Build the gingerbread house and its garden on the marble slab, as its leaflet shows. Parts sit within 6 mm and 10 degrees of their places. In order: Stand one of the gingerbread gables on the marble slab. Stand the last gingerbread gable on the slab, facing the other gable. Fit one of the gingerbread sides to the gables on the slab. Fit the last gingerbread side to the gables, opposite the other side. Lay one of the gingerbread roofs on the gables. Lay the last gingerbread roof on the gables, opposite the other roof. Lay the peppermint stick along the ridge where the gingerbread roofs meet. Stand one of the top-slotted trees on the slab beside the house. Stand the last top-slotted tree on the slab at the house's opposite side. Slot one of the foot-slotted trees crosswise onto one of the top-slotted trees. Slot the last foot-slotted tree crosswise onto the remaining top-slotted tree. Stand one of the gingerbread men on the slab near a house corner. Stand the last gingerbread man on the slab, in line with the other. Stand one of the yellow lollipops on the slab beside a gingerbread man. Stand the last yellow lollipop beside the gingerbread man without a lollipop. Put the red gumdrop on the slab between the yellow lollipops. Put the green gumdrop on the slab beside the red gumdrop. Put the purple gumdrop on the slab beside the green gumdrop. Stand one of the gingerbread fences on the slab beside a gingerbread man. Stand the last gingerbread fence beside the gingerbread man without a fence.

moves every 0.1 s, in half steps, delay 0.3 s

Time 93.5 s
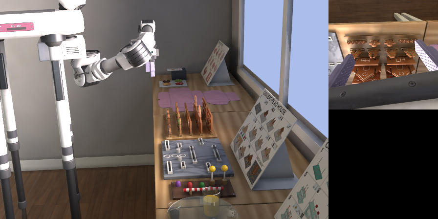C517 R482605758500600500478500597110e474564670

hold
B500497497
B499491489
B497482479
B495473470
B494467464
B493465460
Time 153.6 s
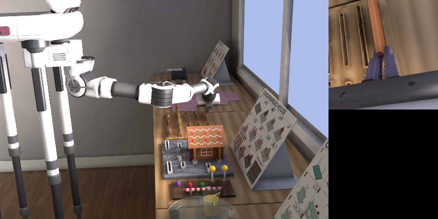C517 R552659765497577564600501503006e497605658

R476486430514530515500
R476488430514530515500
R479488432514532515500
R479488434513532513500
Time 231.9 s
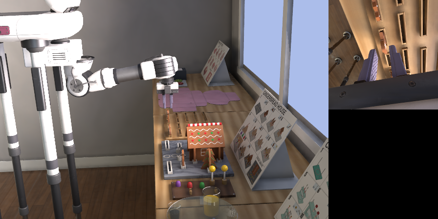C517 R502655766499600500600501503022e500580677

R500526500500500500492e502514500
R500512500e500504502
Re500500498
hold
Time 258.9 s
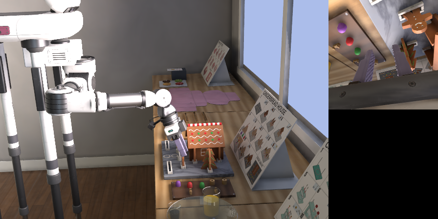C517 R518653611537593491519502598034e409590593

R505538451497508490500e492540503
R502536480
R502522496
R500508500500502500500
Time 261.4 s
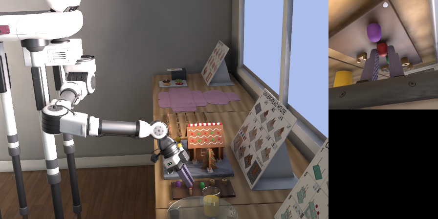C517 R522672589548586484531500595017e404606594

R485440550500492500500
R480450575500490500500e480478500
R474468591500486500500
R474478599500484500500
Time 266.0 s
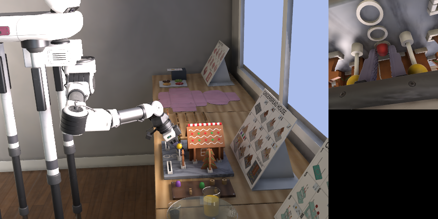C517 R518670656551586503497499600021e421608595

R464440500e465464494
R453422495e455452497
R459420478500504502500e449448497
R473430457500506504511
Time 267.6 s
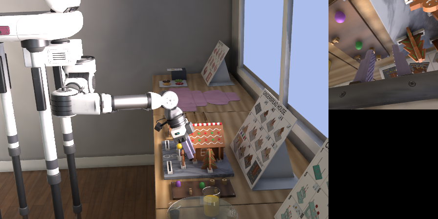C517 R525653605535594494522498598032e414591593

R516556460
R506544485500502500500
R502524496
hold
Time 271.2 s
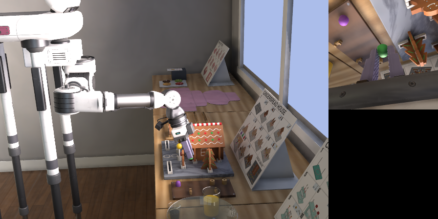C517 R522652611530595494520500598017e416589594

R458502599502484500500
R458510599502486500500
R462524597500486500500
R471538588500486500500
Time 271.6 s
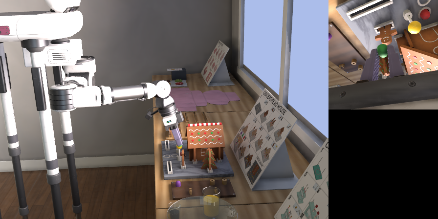C517 R513648632531595497509500600017e413586594

R494560559
R513576527
R519568508e528546501
R514546502500498500500
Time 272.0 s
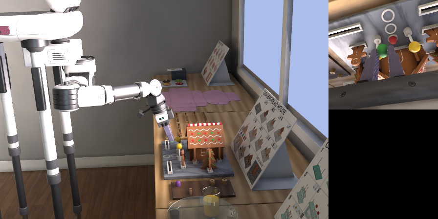C517 R505653652531595500498500600017e417587594

R506522499
hold
hold
hold
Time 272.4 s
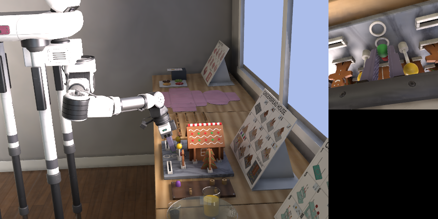C517 R508666656531595502497499600017e424595594

R506508499
R508514499
R506512499
R502508500
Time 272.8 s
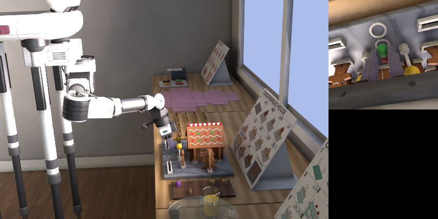C517 R508667656531595501496500600017e424596594

R500508500
R500508500
hold
hold
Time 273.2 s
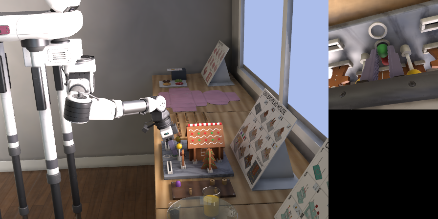C517 R509670656531595502496500600017e425597594

hold
R500500500500500500510
R500500500500500500507
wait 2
R496492498
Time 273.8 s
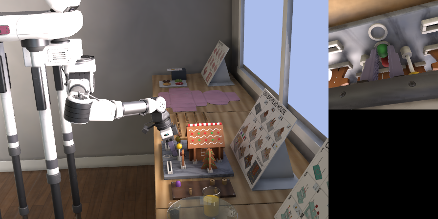C517 R509671656531595502496500600017e425598595

R492474499
R484452500
R478430498
R479430476500504502508e462460498
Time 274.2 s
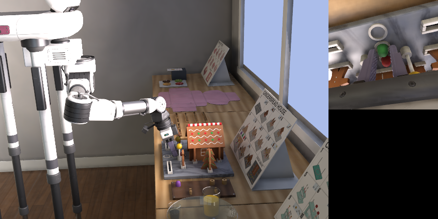C517 R509670655531595502496500600024e425597594

R488450441500510504500e452472499
R497476416501514506500e452486499
R506496403501516508500e460494498
R511508398501516508500e472502499
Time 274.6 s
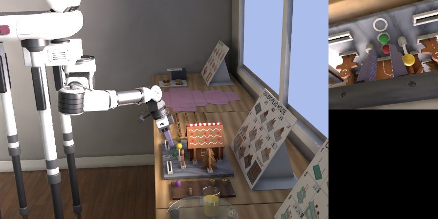C517 R505657653531595501498500600024e419589594

R511512396501516506500
R511512396501516506500
R511510398501516506500
R511510398501516506500
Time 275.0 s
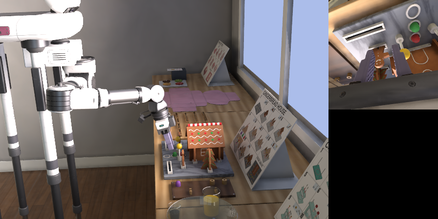C517 R506655634526597499509499600032e410588594

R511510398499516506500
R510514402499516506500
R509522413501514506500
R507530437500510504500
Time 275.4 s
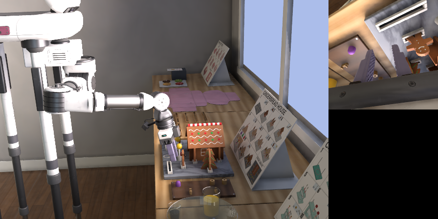C517 R508658611521598497520499598032e408588594

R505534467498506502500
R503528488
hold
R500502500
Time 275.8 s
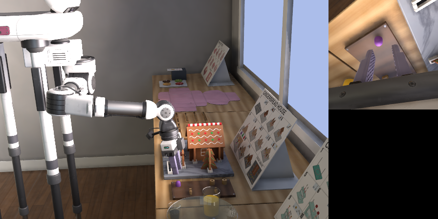C517 R510662593516599496530499595032e411591593

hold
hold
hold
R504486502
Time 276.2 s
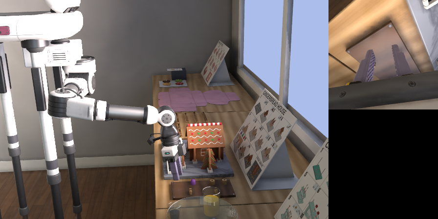C517 R510666592515599495531500595032e412592593

R510472503
R533470505
R555478508
R563500509e559514504
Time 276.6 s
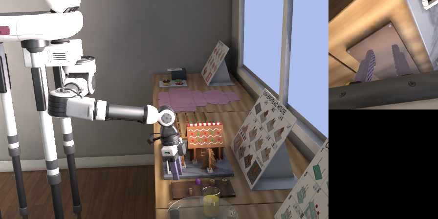C517 R510665592515599494531501595032e412592593

R557520508e557520506
R537530506e538520502
R514526502
R504514500
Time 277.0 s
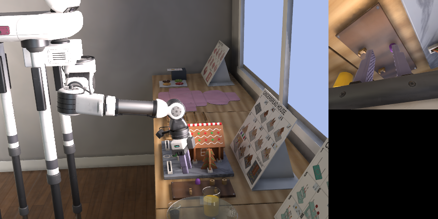C517 R520661593515599494531501595032e421591594

hold
hold
hold
R512508503
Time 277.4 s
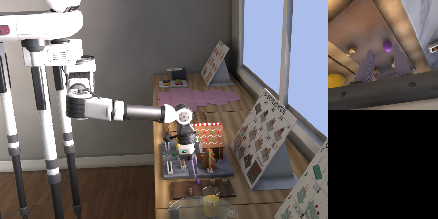C517 R525666594515599494531501595032e426594595

R525520505
R521532506502500500500
R508534501502502498495
R500524500
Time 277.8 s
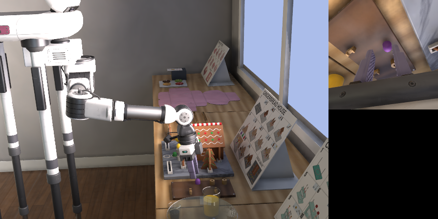C517 R526667594515599494531501595032e427595595

hold
R500502500
R500500500500500500495
hold
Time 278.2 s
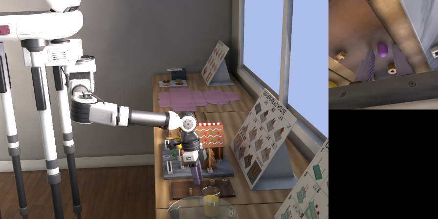C517 R529673595516599495532500595032e430598595

R500500500500500500495
hold
R500500500500500500495
hold
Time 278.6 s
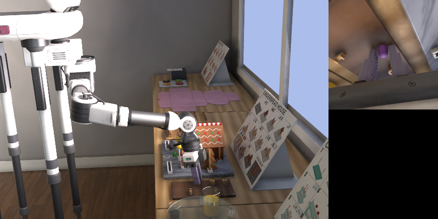C517 R529673595516599495532500595022e430598595

R500500500500500500495
hold
R500496500
R500480500
R498458502
R495432509500498502500
R488418523500496502500
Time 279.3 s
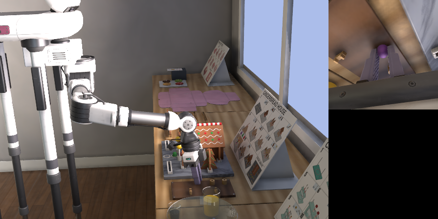C517 R529673595516599495532500595017e430598595

R473428551500490500500
R460450579500486500500
R453468591500486500500
R452478596502484502500
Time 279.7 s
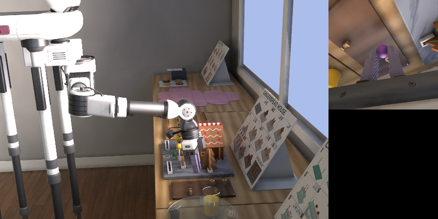C517 R527660597516599495531500595017e428591595

R450486598502484502500
R448492600502484500500
R448502600502484500500
R450512598502484502500e494506499
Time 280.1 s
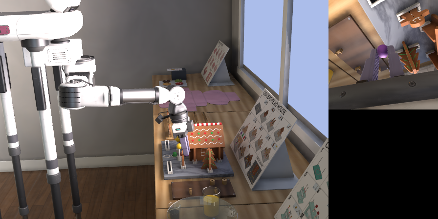C517 R518651615517599497520500598017e421585594

R452524598500484502500
R456536593500484500500
R466552578502486500500
R478566559502490500500
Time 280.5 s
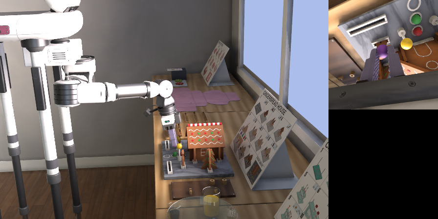C517 R507651636517599499509499600017e418583594

R492562535
R500546514500498500500
R500524504
hold
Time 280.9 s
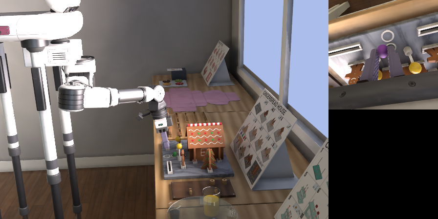C517 R499661653517598501499499600017e422588594

hold
hold
R506508499
R508516499
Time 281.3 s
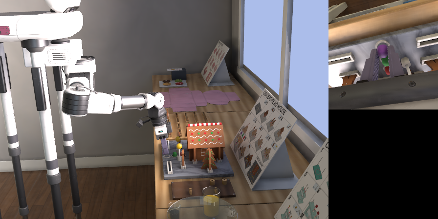C517 R499668655517598501498499600017e424591594

R506516499
R502510500
R500506500
R500506500
Re500512500
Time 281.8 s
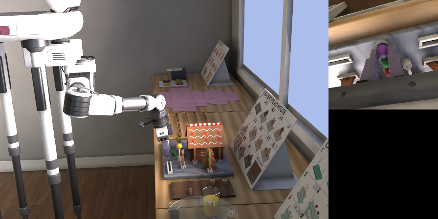C517 R500670655517599501498499600017e425592595

R500502500
hold
hold
R500502500500500502510
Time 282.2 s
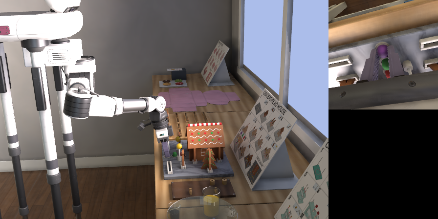C517 R500671655517599501498499600017e425594594

R500502500500500502507
hold
hold
R500496500
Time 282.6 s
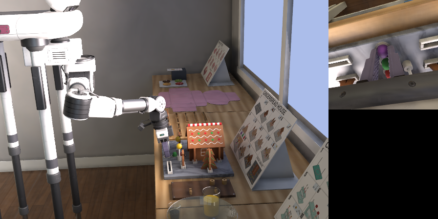C517 R501671655517599501498499600017e425594594

R496478500
R492460503500502500500
R492442519500512500500
R494436537502522502500
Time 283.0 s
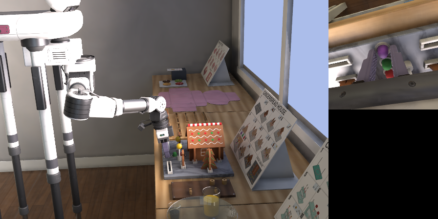C517 R500671655517599502498499600024e425594595

R498454553502530504500
R502478560502536504500
R505492562504538504500e568506519
R505496562504538504500e569514521
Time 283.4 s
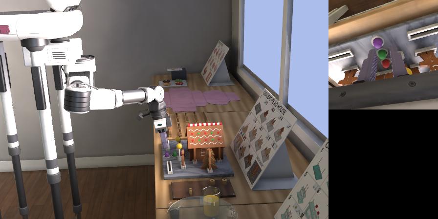C517 R499660659516599501506498600024e427588595

R504498560502538504500
R504498560502538504500
R504498560504538504500
R504498558504538504500
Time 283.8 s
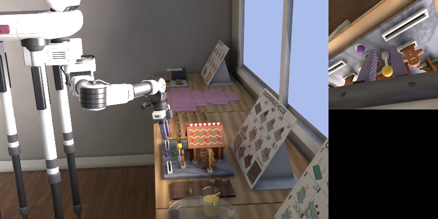C517 R500657672513599499533497594024e441588599

R506498558504538504500
R506498558502540504500
R504498558502540504500
R504496558504538504500
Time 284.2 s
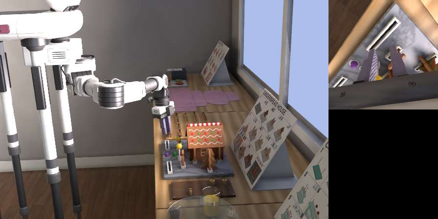C517 R500656685510599497559496581024e455589605

R504496558504538502500
R504496558502538502500e549510541
R504498560502538504500e549512547
R507498562504538504500e545508547
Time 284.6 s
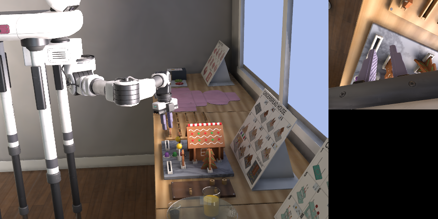C517 R502656697506600497580497560024e468590614

R505496562504538504500e544510550
R505496562504538504500e539508548
R505504562504536504500e538506552
R504514556502532504500e533514547
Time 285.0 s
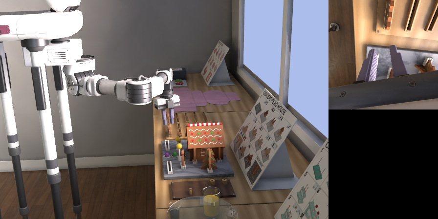C517 R503655710503600497594498535024e478591624

R504524540502522502500
R502532520502512500500
R501524506
R500508502500502500500
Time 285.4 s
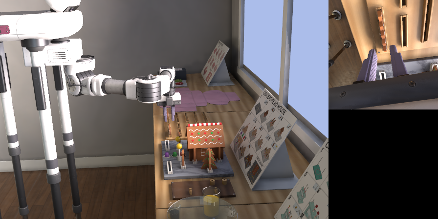C517 R504656723500600499600500509024e487593635

hold
hold
R500520502
R500538502
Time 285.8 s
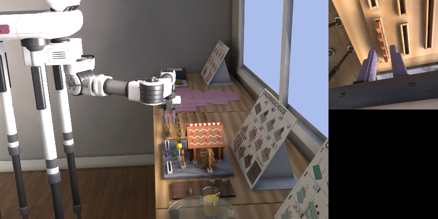C517 R504661726500600500600500503024e488596637

R500544502
R500538500
R500522500
R500508500
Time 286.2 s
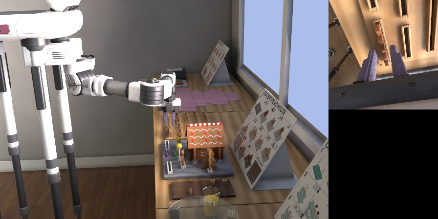C517 R504665726500600500600500503024e488598637

hold
R498500500500500500492
hold
R500502500
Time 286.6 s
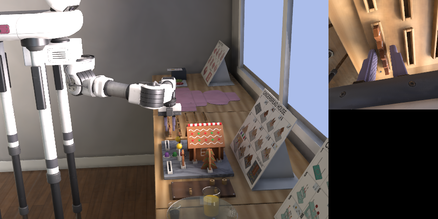C517 R504670726500600500600500503024e488600638

R500502500500500500493
hold
R500500500500500500496
hold
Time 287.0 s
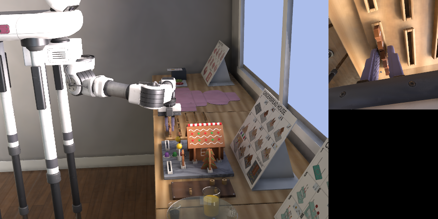C517 R504670726500600500600500503011e488601638

R500500500500500500497
hold
hold
hold
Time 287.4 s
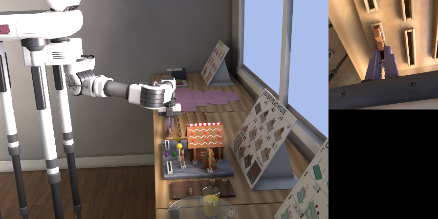C517 R504670726500600500600500503006e488601638

hold
R500478500
R499456494
R500448464500500502500
R499450432500500504500
R498464406500500504500e444482424
R499478394500500504500e431494417
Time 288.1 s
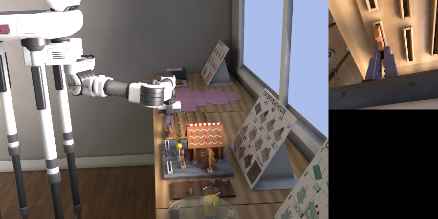C517 R504666726500600500600500503006e488598637

R498486390499500506500
R498486388499500506500
R498486388
R498486388500500504500
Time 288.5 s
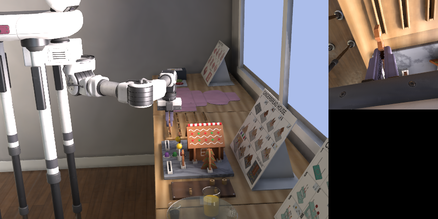C517 R503658707497600500600503503006e476594621

R498486388501500506500
R498486388499500506500
R498484388498500504500
R498484390498500504500
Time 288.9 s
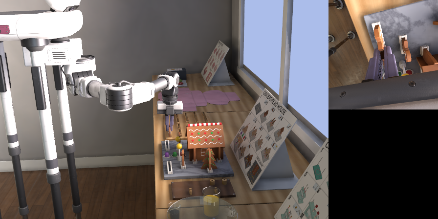C517 R503655683494600500600506503006e458592607

R498486388499500506500e431498475
R498488388
R500496389500500504500
R499510394500500504500
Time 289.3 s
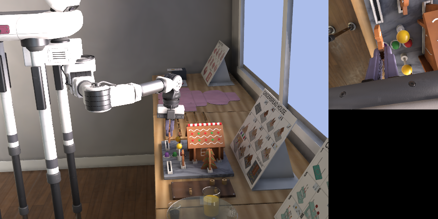C517 R503651659490600500599510503006e441589599

R499542414498500504500
R500568440
R501566468498500502500
R500550486
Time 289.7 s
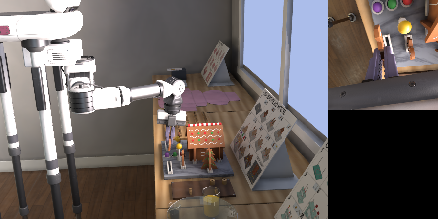C517 R502651635487599501599513503006e429590595

R502526498
hold
hold
hold
